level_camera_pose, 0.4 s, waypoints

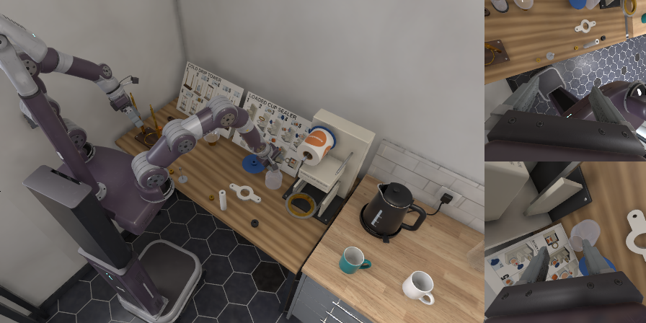R 149 1159 943, 43 87 23, -71 49 -51, 62. L -437 915 983, 41 90 -13, 39 -30 -87, 94. Base. Camera 1352, -1 77 64, 100 1 0
R537790486543587523429549449062 L391729496541590487539470413094 B500500500

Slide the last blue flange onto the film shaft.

R514791512501600501417501445062 L391729496541590487538470413094
